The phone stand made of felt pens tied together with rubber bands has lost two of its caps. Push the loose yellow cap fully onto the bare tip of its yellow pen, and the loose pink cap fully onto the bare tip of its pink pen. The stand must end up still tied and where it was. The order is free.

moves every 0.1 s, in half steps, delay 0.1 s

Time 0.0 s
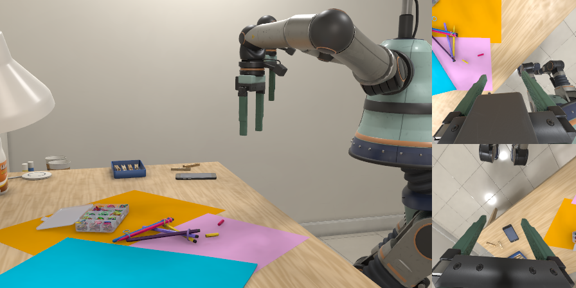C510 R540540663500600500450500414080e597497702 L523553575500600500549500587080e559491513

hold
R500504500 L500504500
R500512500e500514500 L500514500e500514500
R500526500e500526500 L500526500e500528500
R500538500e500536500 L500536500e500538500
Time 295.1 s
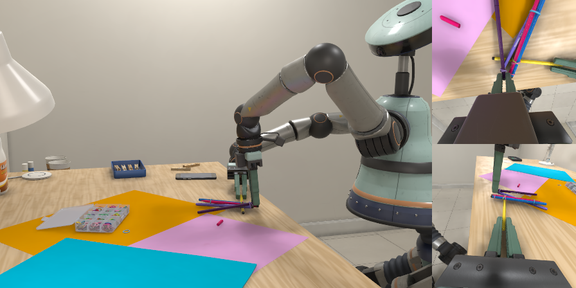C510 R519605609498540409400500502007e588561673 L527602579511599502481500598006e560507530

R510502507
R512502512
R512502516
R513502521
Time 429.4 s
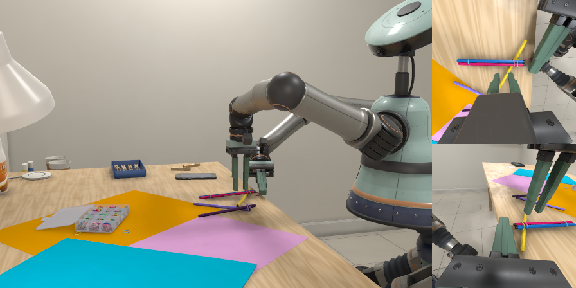C510 R535603614497536407400501503000e592546695 L518600608500600500597500523019e541524542

L505506498500536500500
L505506498500536500500
L505506498500536500500
L503506497500534500500
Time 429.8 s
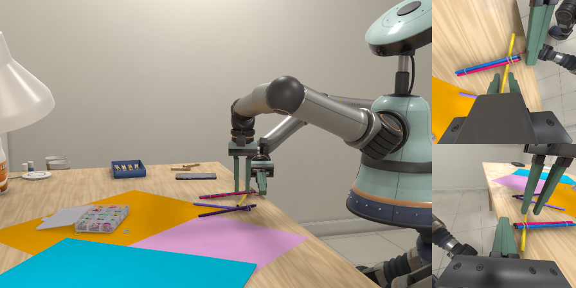C510 R535603614497536407400501503000e592546695 L519601607500600500600500496019e540525540

L503504499500528500500
L500504500500522500500e501496503
L500510500
L499514502e501492507
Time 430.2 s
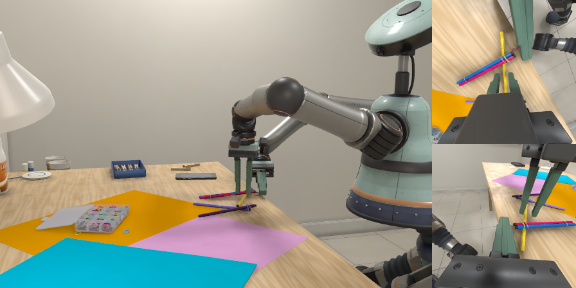C510 R535603614497536407400501503000e592546695 L520603607500600500597500474019e540526540

L500518500
L500516500500500500500
L500518500
L500518500
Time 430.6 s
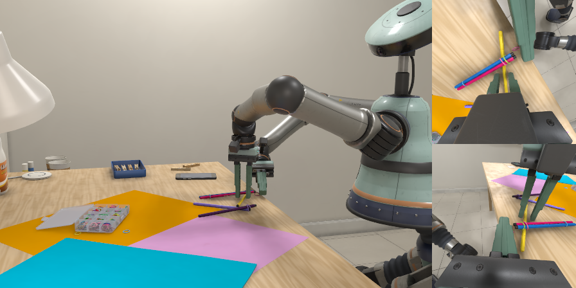C510 R535603614497536407400501503000e592546695 L520606607500600500596500473019e540525541

hold
hold
hold
hold
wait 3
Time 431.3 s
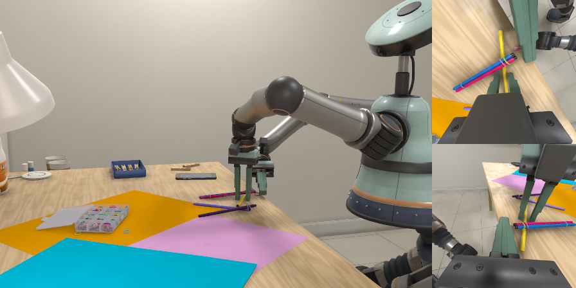C510 R535603614497536407400501503000e592546695 L520608607500600500596500473019e540526542

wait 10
L503504499
L503502497
L503500497
hold
hold
L502500501500500500481
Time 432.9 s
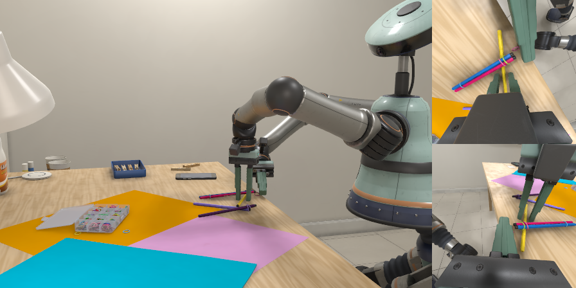C510 R535603614497536407400501503000e592546695 L520608606500600500596500473019e540526541

hold
hold
hold
hold
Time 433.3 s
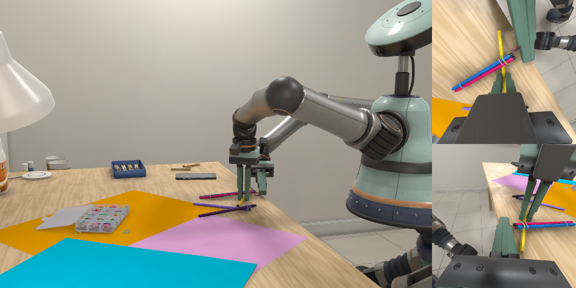C510 R535603614497536407400501503000e592546695 L520608607500600500596500473007e540526541

L500496500
L500492500
L498492505500494500500
L496492509500488500500
L494496513500482500500
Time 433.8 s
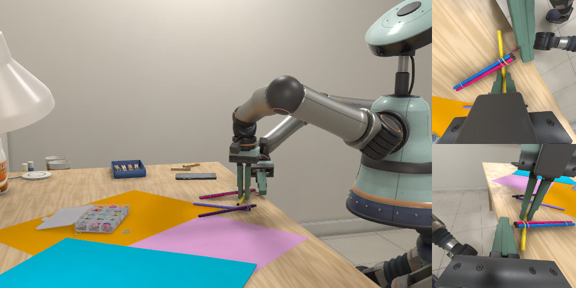C510 R535603614497536407400501503000e592546695 L520606607500600500597500475007e540525542

L493498516500478500500
L492500518500476500500
L493500516500476500500
L493500516500478500500
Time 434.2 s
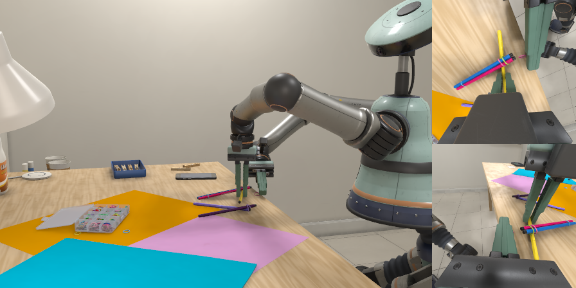C510 R535603614497536407400501503000e592546695 L519606610500600500600500490007e539524545

L493500516500478500500
L493500516500476500500
L492500514500476500500
L492500514500476500500
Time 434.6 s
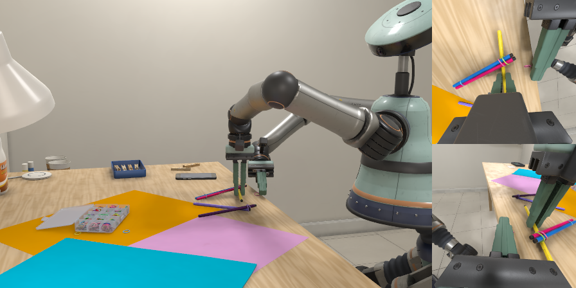C510 R535603614497536407400501503000e592546695 L517606614500600500600500508007e539523550

L491500516500476500500
L491500516500478500500
L492500514500478500500
L491500511500476500500
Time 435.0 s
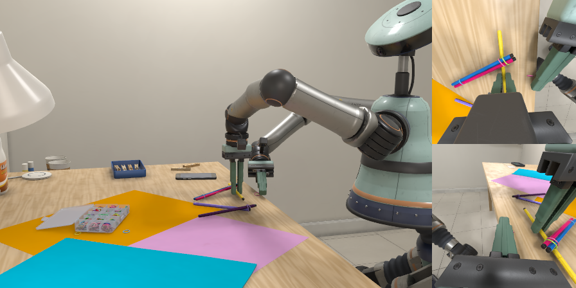C510 R535603614497536407400501503000e592546695 L515606617500600500597500525007e538522554

L489500510500476500500
L487500510500476500500
L487500510500478500500
L486500507502478501500
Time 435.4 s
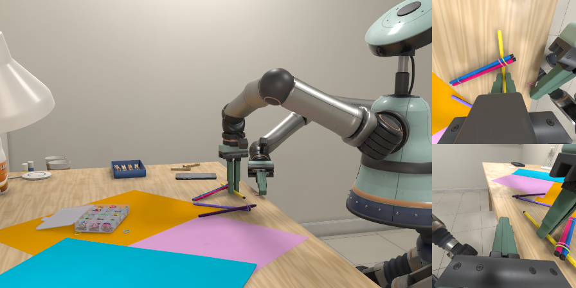C510 R535603614497536407400501503000e592546695 L513606619500600500591500542007e538521557

L486500502502478501500
L487500501500480500500
L491500500500486500500
L496500500
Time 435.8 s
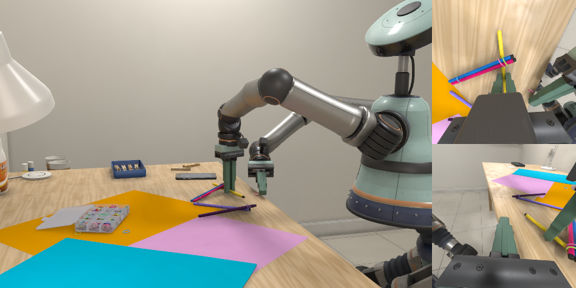C510 R535603614497536407400501503000e592546695 L510606620500600500583500556007e537521559

L498500499500498500500
hold
hold
hold
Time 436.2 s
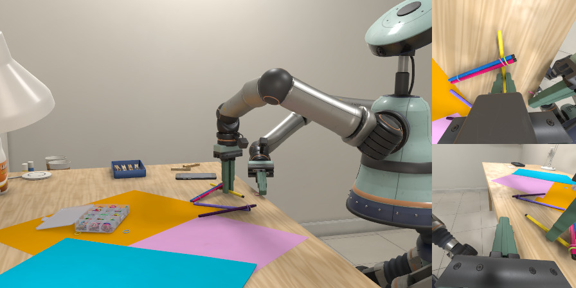C510 R535603614497536407400501503000e592546695 L509606620500600500581500559007e537521559

hold
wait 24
L498500499
L495500496
L491500490
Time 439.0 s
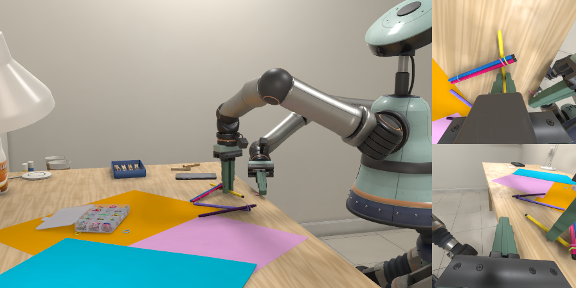C510 R535603614497536407400501503000e592546695 L509606620500600500581500559007e537521559

L486500483
R500500500500502500516 L482498481500502500500
R501498498500506500500 L482498481
R502492496502512496500 L482498481
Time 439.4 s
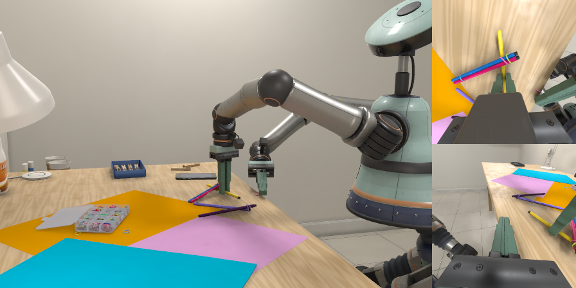C510 R535603614496536407400501504004e593546695 L506605617500600500581499558007e537522557

R503490493501518494500 L482498481499502502500
R504490491501522492500 L482496481
R506490487501524492500 L482496481500502500500
R505490485500524491500 L481498479
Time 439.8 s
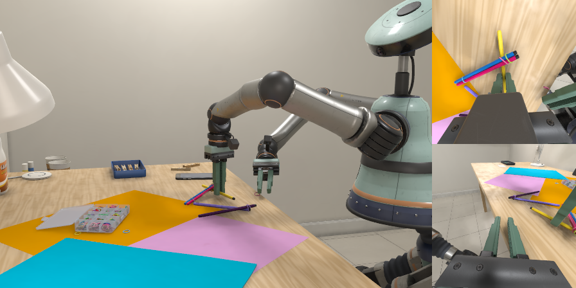C510 R535601612485537408402505519016e595542699 L502605612500600500582500557007e537523554

R502492481500524491500 L483498479500502500500
R500494480501524492500 L483498479
R501494478501524492500 L483498479
R499494478500524491500 L483500479
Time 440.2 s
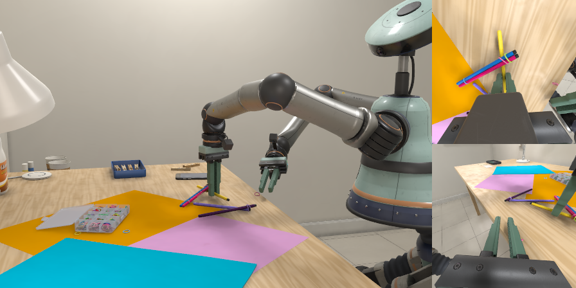C510 R536600607470539413408511536016e597539702 L498604608500600500583500556007e537524552

R498496475500524491500 L484500478
R497496472501524492500 L484500476
R495496472501524492500 L486500476
R494498473501524492500 L488500477
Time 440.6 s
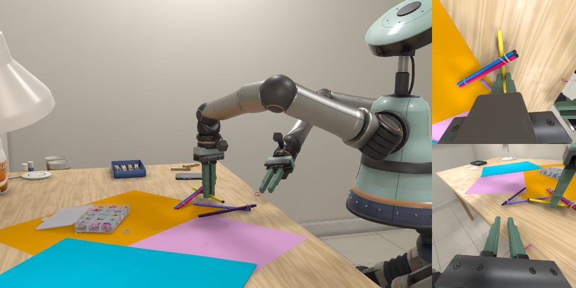C510 R535599602457541419417517553016e597543704 L494604603500600500583500556007e538525549

R492500473500524491500e492556494 L493500477500494500500e501500492
R492498473500526491500e491554485 L496498479500488500500e504506482
R491500472501526494500 L501498483500484500500
R488500473501524494500 L504500486500482500500
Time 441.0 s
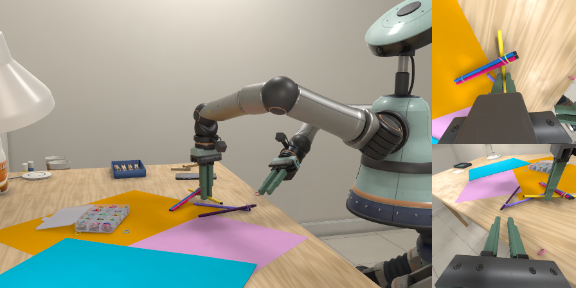C510 R534599595446545429429522567016e595554702 L493604598500600500579500561007e538526546

R487502475500524491500 L507500490500480500500
R487502475500526491500 L510500491500478500500
R487502475501526492500 L512500492500478500500
R488504477501524492500 L512500492500480500500
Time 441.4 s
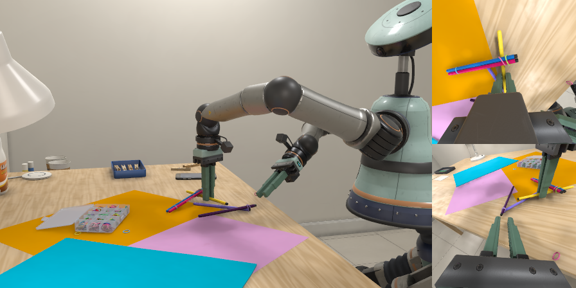C510 R531599589437549440444526579016e592562694 L495604596500600500569500573007e539526543

R486506478500524491500 L517500492498482499500
R486506478500524491500e488502449 L519500491498484499500
R489504484501520494500e491500457 L517500492500488500500
R491504490502514496500e495500472 L513500495
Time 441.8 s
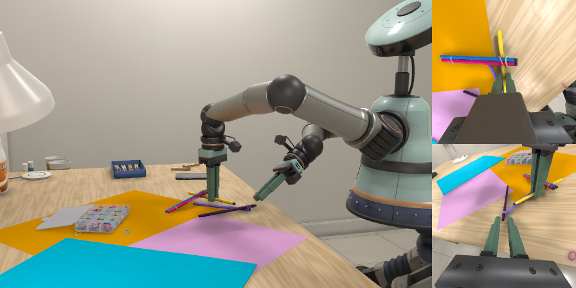C510 R528600585430553452461528588016e590565684 L498604594500600500559500581007e541525540

L508500497
R499500497500502500500
hold
hold
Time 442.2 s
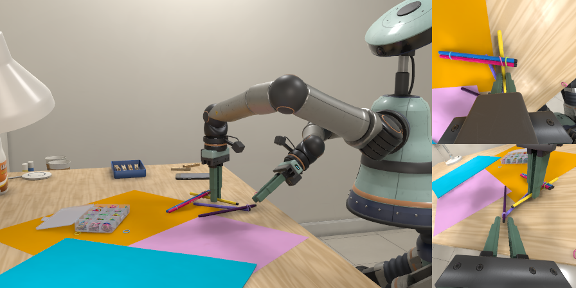C510 R527601584429554455466529589016e589565680 L500604593500600500558500582007e542524539

hold
hold
hold
hold
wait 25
